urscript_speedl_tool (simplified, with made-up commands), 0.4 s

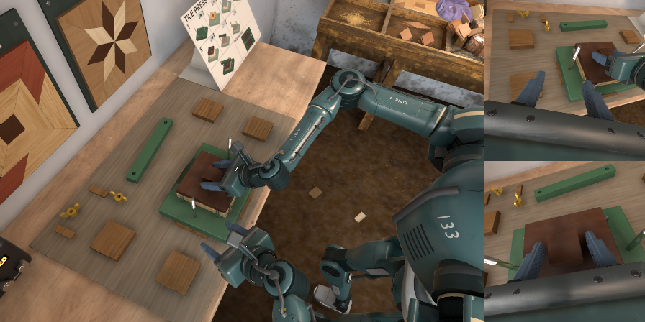R -42 747 469, -75 57 33, 41 0 91, 66. L -14 658 253, -57 57 59, 72 0 70, 60. Base. Camera 848, 5 82 57, 100 -6 0

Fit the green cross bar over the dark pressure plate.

right: speedl(in_tool([0.096, 0.039, -0.078, -0.15, -0.16, 0.32]), a=5)
right: rq_move(96)
left: speedl(in_tool([0.000, 0.000, 0.000, 0.00, 0.00, 0.00]), a=5)
left: rq_move(116)
set_base([0.000, 0.000, 0.000])
